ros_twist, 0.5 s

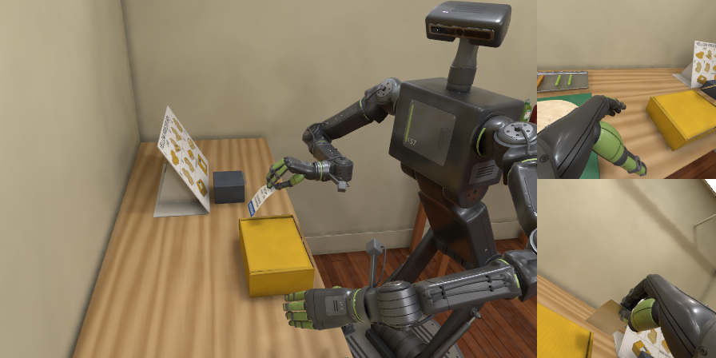R 483 -184 995, 78 -22 -59, 57 -15 81, 0, tips 15 40 123, 21 51 126, 5 51 125, -12 51 121, -28 49 109. L 564 217 932, -22 -67 -71, -95 31 0, 96, tips 15 12 123, 21 -106 124, 4 -107 125, -13 -107 122, -28 -104 102. Base. Camera 936 752 1565, -38 -80 -47, -91 42 2

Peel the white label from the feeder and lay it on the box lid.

right_twist: {linear: {x: 0.059, y: 0.199, z: -0.012}, angular: {x: -0.01, y: -0.08, z: 0.01}}
right_gripper: {position: 0.000}
right_thumb: {thumb_x: 0.000, thumb_y: 0.000, thumb_z: 0.000}
right_index: {index_x: 0.000, index_y: 0.000, index_z: 0.000}
right_middle: {middle_x: 0.000, middle_y: 0.000, middle_z: 0.000}
right_ring: {ring_x: 0.000, ring_y: 0.000, ring_z: 0.000}
right_little: {little_x: 0.000, little_y: 0.000, little_z: 0.000}
left_twist: {linear: {x: 0.000, y: 0.002, z: 0.000}, angular: {x: 0.00, y: 0.00, z: 0.00}}
left_gripper: {position: 0.096}
left_thumb: {thumb_x: 0.000, thumb_y: 0.000, thumb_z: 0.000}
left_index: {index_x: 0.000, index_y: 0.000, index_z: 0.000}
left_middle: {middle_x: 0.000, middle_y: 0.000, middle_z: 0.000}
left_ring: {ring_x: 0.000, ring_y: 0.000, ring_z: 0.000}
left_little: {little_x: 0.000, little_y: 0.000, little_z: 0.000}
cmd_vel: {linear: {x: 0.000, y: 0.000}, angular: {z: 0.000}}
